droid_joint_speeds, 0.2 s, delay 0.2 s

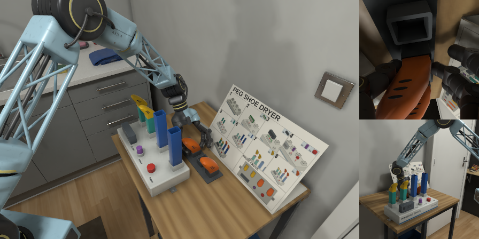R joints 17 46 -8 97 -29 49 58, 625 -385 51, -30 -37 -88, 53 -83 17, 38, tips 0 -35 176, 30 50 178, 0 27 179, -30 51 178. Torso joints 479. Base. Camera -33 -448 753, 75 15 -64, 17 -99 -3

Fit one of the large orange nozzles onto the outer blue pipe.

[0.00, 0.00, 0.00, 0.00, 0.00, 0.00, 0.00, 0.85, 0.000, 0.021, -0.004, 0.000, 0.000, 0.000, 0.000, 0.000, 0.000, 0.000, 0.000, 0.000, 0.000, 0.000, 0.000, 0.00]
